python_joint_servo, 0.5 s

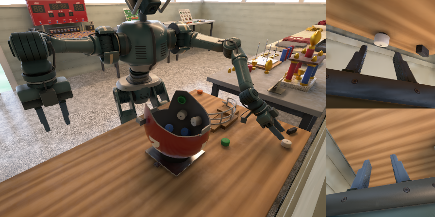R joints 113 61 -105 67 -82 99 -4, 503 -479 256, -1 -1 -100, -17 98 0, 41. L joints 89 27 -124 61 -134 48 -81, 710 323 59, 66 38 -64, -51 86 -2, 54. Torso joints 320. Base. Camera 1020 -420 556, -75 41 -51, 48 88 0
right.servo_j([1.965, 1.056, -1.829, 1.176, -1.433, 1.733, -0.070])
right.gripper.move(0.041)
left.servo_j([1.549, 0.476, -2.157, 1.063, -2.339, 0.846, -1.420])
left.gripper.move(0.054)
torso.move(0.320)
base.move(0.000, 0.000, 0.000)

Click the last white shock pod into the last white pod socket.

left.servo_j([1.458, 0.391, -2.146, 0.831, -2.296, 0.753, -1.493])
